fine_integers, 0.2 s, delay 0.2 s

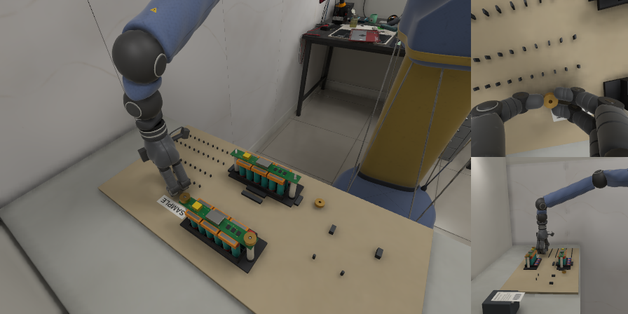R 849 -698 27, 0 1 -100, 41 91 1, 13, tips 0 -20 158, 15 16 160, -15 15 159. Base. Camera 1147 -312 529, -64 -37 -67, -46 88 -5
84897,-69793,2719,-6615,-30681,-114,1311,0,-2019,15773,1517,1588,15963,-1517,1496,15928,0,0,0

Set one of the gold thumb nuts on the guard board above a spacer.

83345,-68174,4253,-2217,-31306,-106,0,0,-1703,15635,1517,1201,15755,-1517,1233,15786,3,3,-1
